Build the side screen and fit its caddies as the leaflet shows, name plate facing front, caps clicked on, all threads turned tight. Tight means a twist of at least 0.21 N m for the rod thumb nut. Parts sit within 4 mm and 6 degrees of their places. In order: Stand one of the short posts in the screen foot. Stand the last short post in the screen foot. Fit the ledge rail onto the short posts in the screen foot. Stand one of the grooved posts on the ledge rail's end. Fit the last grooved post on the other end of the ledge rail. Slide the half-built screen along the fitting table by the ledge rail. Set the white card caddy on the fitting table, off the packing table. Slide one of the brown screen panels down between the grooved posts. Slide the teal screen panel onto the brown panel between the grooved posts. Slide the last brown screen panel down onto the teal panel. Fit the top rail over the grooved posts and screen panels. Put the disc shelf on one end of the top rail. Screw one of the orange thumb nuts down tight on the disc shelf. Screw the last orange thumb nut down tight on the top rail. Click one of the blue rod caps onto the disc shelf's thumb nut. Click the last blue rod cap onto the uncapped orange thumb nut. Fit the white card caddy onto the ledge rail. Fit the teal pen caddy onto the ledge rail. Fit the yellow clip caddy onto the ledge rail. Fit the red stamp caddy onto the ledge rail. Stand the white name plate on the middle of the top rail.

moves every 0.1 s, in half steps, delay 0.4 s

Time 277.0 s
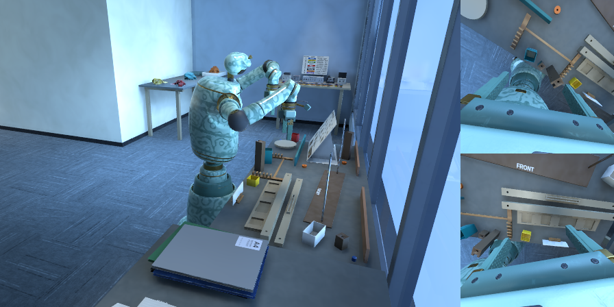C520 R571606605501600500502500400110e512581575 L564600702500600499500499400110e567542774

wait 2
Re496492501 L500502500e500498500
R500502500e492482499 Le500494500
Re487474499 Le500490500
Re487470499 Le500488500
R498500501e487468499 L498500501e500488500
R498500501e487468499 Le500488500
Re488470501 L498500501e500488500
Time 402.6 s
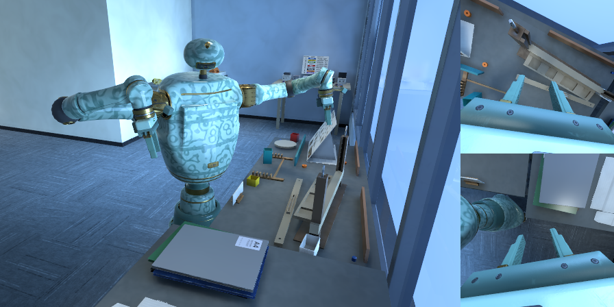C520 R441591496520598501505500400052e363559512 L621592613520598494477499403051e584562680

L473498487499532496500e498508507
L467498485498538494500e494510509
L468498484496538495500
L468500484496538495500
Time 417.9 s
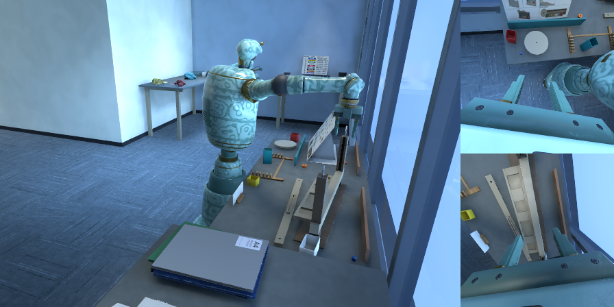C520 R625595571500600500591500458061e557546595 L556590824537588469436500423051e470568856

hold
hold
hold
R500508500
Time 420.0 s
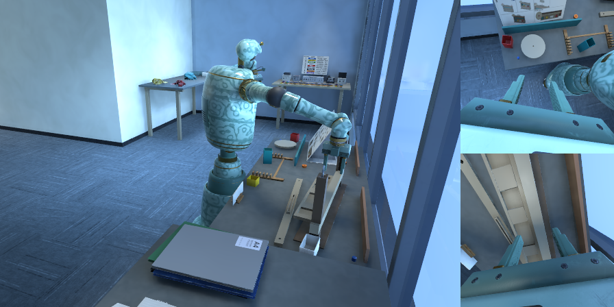C520 R619635566500600500589500454061e555558591 L559590820536588468433500426051e475568856

R499498498
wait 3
R500510500
R500524500
R501546502
R501564502
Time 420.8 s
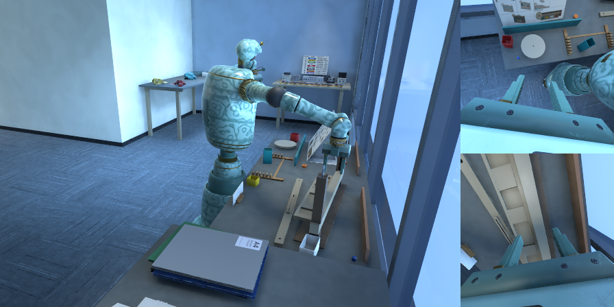C520 R619635566500600500589500454061e555558591 L559590820536588468433500426051e475568856

R502574503500500497500
R502572503500500497500
R500562503
R500552500
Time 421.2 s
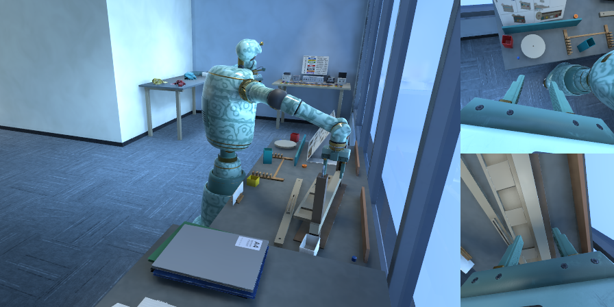C520 R619644566500600500589500454061e557562591 L559590820536588468433500426051e475568856

R500544500
R500538500
R498528501
R500516500
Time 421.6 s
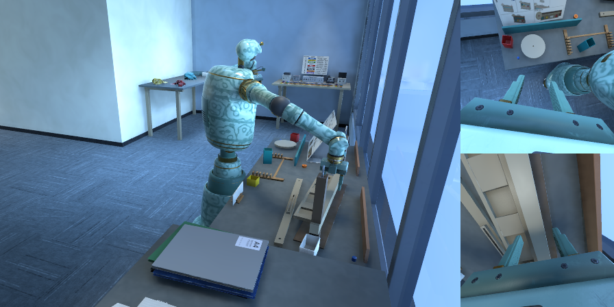C520 R620656566501600501589500454061e559568592 L559590820536588468433500426051e475568856

R500506500
hold
hold
R499500498
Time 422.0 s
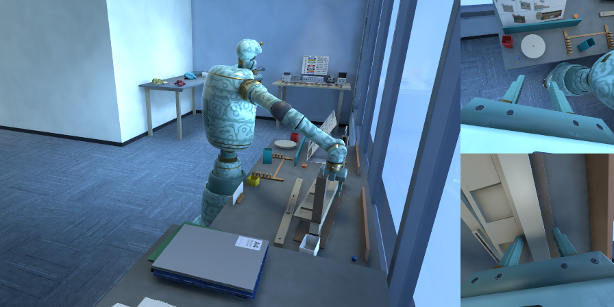C520 R620664566501600501589499454061e561574593 L559590820536588468433500426051e475568856

R499500498500500500460
R500500500500500500460
R500498500500500500460
R500498500500500500490
R500498500500500500490
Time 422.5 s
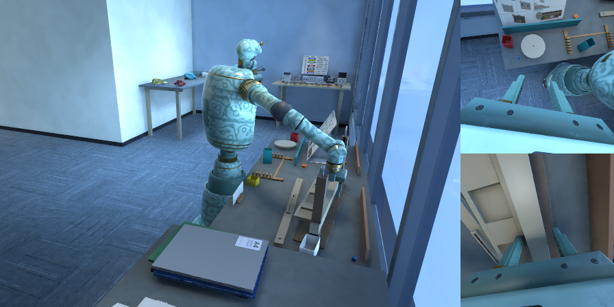C520 R620664566501600500589499454060e562575593 L559590820536588468433500426051e475568856

R500498500500500500490
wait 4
R501498504
R503498508
R506498515
R508498521
R512498533502498499500
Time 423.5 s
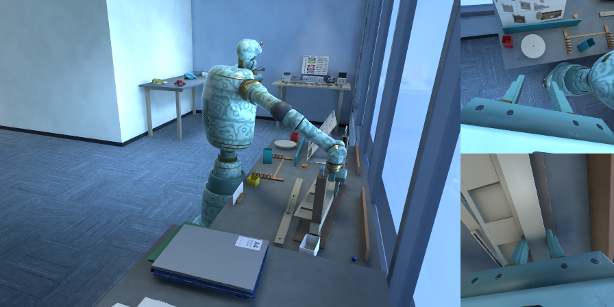C520 R620664566501600500589499454034e562575593 L559590820536588468433500426051e475568856

R517498547
R524498564
R528498572506498498500
R529498578
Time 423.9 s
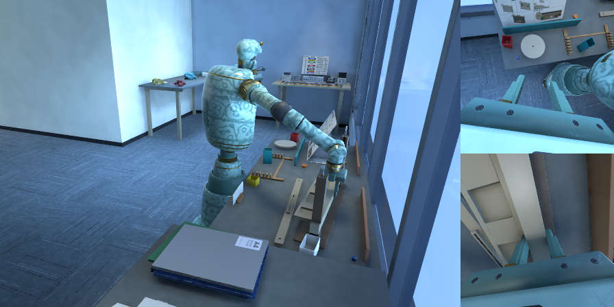C520 R620664567501600499589499454034e561574593 L559590820535588468432500426051e475568856

R528500576506496498500
R529498580
R531500579
R531500579509496496500
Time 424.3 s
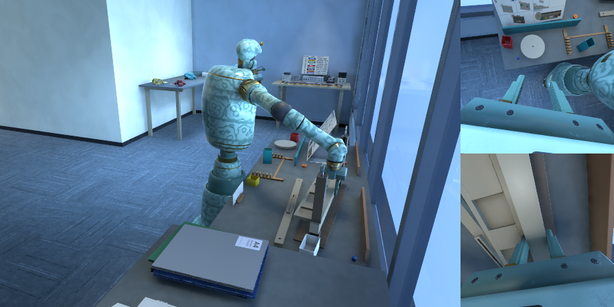C520 R622664573500600498589499455034e561574593 L559590819536588468432500426051e475568856

R531500579509494496500
R528500579
R528502579
R528502579
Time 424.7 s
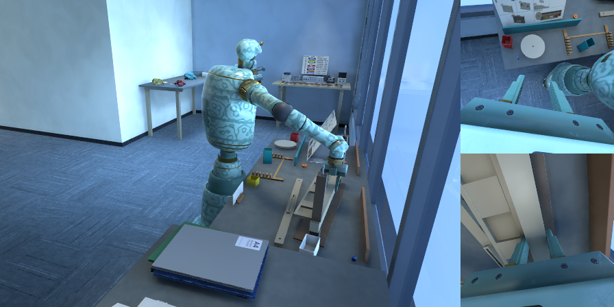C520 R626664582499600497589499455034e563576594 L559590820536588468433500426051e475568856

R526502576509494496500
R524502569
R519500556506494495500
R514500549
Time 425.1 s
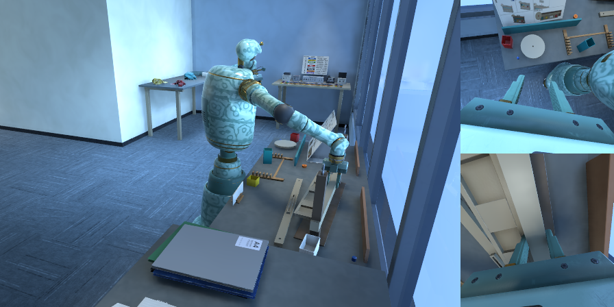C520 R630664591499600497590499456034e565578595 L559590819536588468433500426051e475568856

R512500543
R508500539
hold
hold
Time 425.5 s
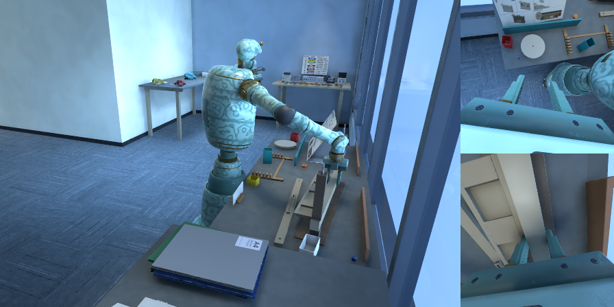C520 R632664597500600497590499456034e566579596 L559590820536588468433500426051e475568856

R506500532508494497522
hold
hold
hold
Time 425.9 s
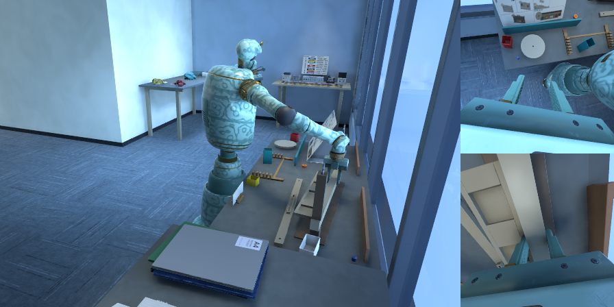C520 R633664598500600498590499456034e567580597 L559590820536588468433500426051e475568856

hold
hold
hold
hold
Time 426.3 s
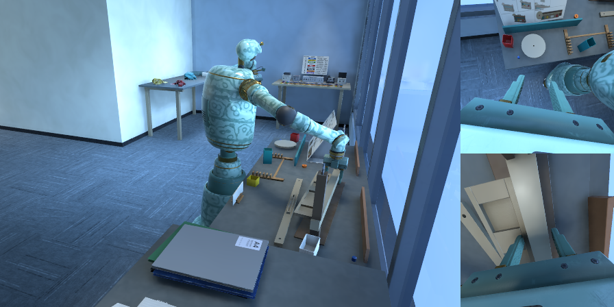C520 R634664603501600500591500459056e567580597 L559590821536588468433500426051e474568856

hold
hold
hold
R500490500
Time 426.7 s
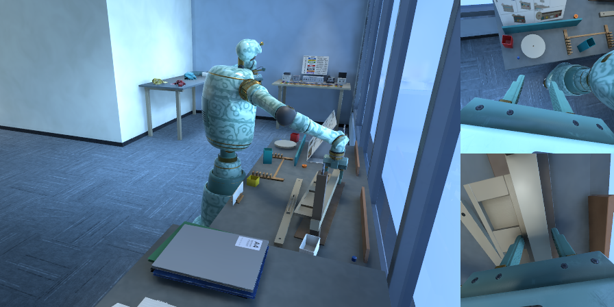C520 R634664603501600501591500459056e567580597 L559590821536588468433500426051e475568856

R500478500
R500460500
R500444503
R495428511502500499500
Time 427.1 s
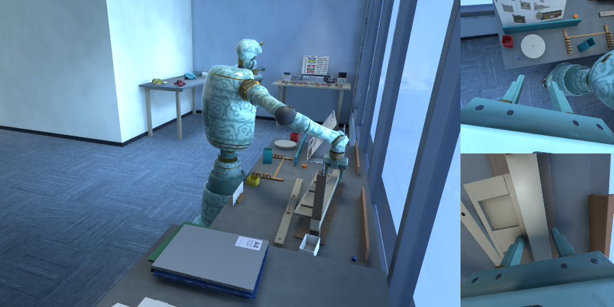C520 R634664602501600501591500459056e567580597 L559590820536588468433500426051e475568856

R488420524506500498500
R480418540509498496500
R470420554512496496500
R464422569515496497500
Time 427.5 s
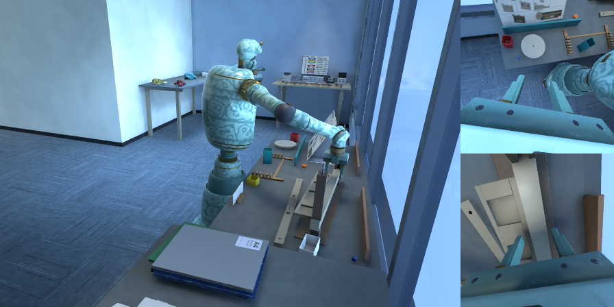C520 R634655603501600501591499459056e564574594 L559590820536588468433500426051e475568856

R461422578519496496500
R456424582521496495500
R456424582520496493500e455458493
R457424583520494493500
